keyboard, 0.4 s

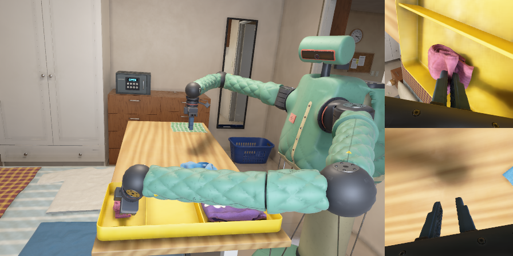R 18 404 1418, 0 100 0, 15 0 -99, 24. L -195 503 767, -34 75 56, 11 63 -77, 7. Base. Camera 546, 2 28 96, 100 -7 0

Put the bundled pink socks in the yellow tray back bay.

L> r2 s2 k2 e1 l1 z18
